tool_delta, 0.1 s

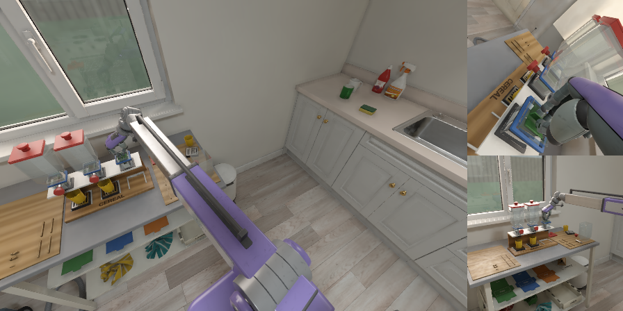R -546 642 647, -11 98 14, -88 -3 -47, 0, tips 15 41 121, 24 54 121, 6 54 122, -8 29 65, -16 31 56. Base. Camera 874, 0 71 71, 100 0 0

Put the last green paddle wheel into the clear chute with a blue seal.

R501500506500500500501t500510496i499495498m500495497r500500499l500500501 B500500500
